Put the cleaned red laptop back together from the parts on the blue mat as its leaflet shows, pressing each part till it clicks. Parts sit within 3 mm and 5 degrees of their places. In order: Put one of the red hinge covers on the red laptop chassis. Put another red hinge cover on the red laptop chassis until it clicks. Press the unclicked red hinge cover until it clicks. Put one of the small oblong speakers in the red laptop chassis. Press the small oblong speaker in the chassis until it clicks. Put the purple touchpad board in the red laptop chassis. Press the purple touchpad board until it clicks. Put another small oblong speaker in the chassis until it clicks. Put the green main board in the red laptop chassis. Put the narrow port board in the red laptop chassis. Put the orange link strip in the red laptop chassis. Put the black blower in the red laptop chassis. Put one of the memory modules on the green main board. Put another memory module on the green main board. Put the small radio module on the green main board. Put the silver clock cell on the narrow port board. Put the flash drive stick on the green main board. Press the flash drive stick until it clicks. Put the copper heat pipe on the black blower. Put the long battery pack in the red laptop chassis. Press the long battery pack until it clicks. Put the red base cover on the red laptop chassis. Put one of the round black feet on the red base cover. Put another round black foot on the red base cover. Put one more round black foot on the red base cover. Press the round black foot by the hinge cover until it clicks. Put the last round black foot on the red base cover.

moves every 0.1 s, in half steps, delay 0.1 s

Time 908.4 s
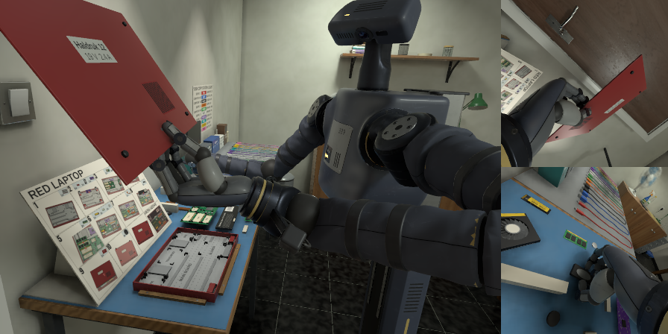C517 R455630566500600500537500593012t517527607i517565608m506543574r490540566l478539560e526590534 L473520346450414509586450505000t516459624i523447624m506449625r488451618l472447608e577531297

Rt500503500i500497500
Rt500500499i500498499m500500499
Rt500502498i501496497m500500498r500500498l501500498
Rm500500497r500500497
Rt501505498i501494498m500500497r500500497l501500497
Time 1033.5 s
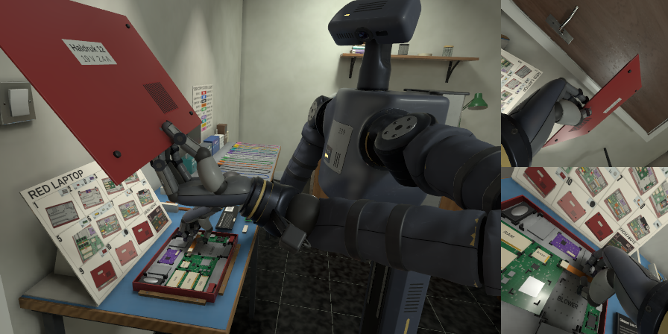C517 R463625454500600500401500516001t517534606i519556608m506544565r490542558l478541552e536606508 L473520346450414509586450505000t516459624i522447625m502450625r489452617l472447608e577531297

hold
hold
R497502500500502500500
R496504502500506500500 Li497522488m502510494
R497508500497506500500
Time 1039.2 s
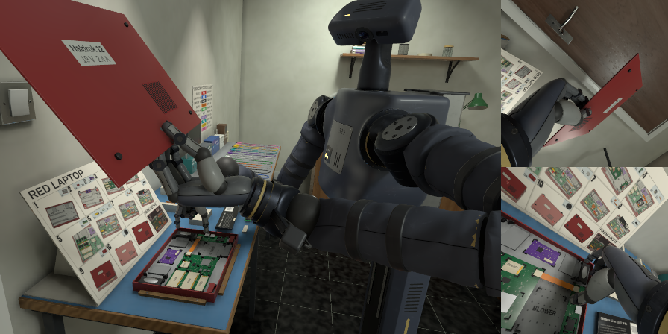C517 R458614468500600501404500529040t515509626i515584627m506544573r490540565l479539559e532603513 L473520346450414509586450505000t516459624i522447625m505449625r489452617l472447608e577531297

R469486600500516500500t500493499i500508499m500500502r500500501l500500501e496482548
R469490600501516498500m500500501e498480546
R469492600502516501500e500482543
R470494598502516501500
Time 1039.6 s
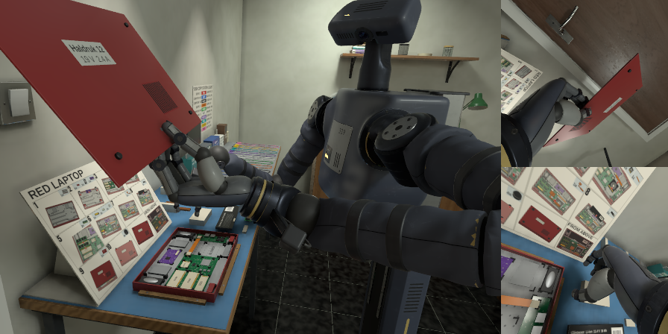C517 R450611490501600501408500540045t515506625i515588626m506544574r490540566l479539559e531599523 L473520346450414509586450505000t516459624i522447625m505449625r489452617l472447608e577530297

R470494598500516500500
R469494600500514500500
R469498600500514500500
R469498600502516501500
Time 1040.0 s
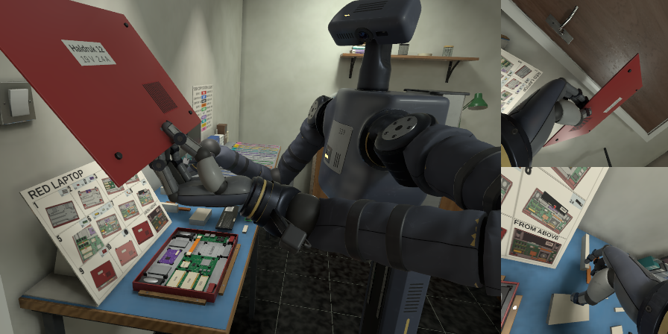C517 R442610511501600501413501550048t515504624i515590625m506544574r490540566l479539559e530595530 L473520346450414509586450505000t516459624i522447625m505449625r489452617l472447608e577531297

R469500600502516501500
R469502600502516501500
R469502600500516503500
R470502598499516502500e485472523
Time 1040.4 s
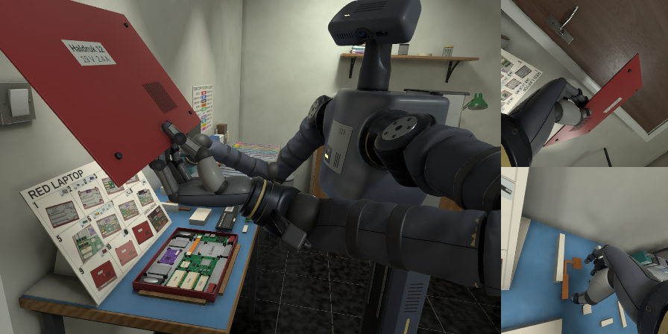C517 R435611533501600501420500560048t515504624i515590625m506544574r490540566l479539559e527591535 L473520346450414509586450505000t516459624i522447625m505449625r489452617l472447608e577531297

R470506598500516500500
R471508601502516501500
R470510598502516501500
R470512598502514501500
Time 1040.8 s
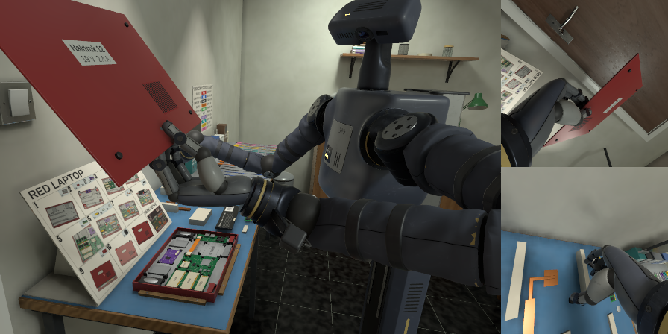C517 R427612555501600500428501569048t515504624i515590625m506544574r490540566l479539559e522584538 L473520346450414509586450505000t516459624i522447625m505449625r489452617l472447608e577530297

R470516595502514501500
R473520588502514501500
R478526571502512501500
R483528552502508501500
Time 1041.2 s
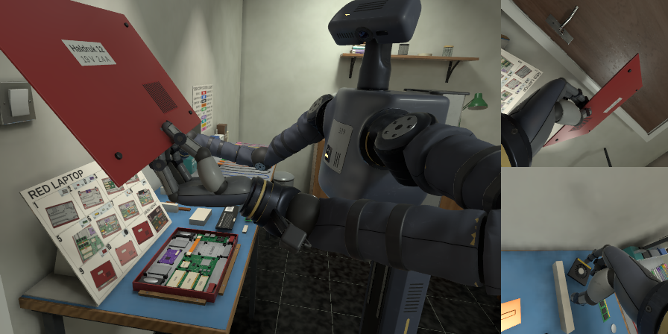C517 R421616573501600500435501576048t515504624i515590625m506544574r490540566l479539559e515578538 L473520346450414509586450505000t516459624i522447625m505449625r489452617l472447608e577530297

R491528528
R497524508502502501500
R498516499
hold
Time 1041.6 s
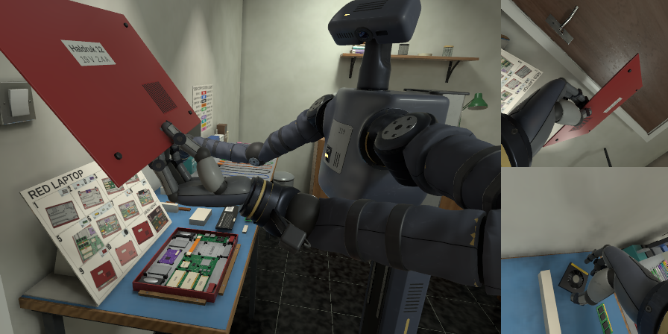C517 R418622581501600500438501579048t515504624i515590625m506544574r490540566l479539559e511575537 L473520346450414509586450505000t516459624i522447625m505449625r489452617l472447608e577530297

hold
hold
hold
R503512500
R504524501502500501500
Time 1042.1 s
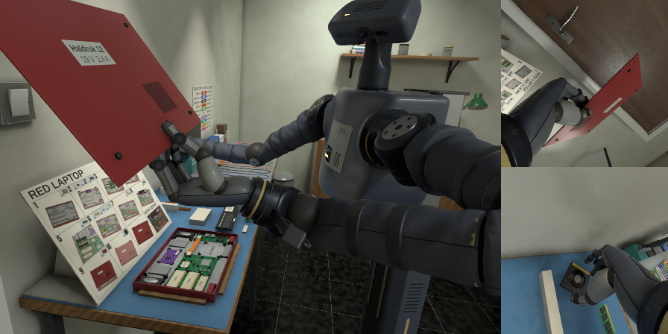C517 R418622580500600500438500579048t515504624i515590625m506544574r490540566l479539559e511575537 L473520346450414509586450505000t516459624i522447625m505449625r489452617l472447608e577530297

R502526501 Lt500462477i497522488m499510495
R500518500
R500510500
Lm502508497
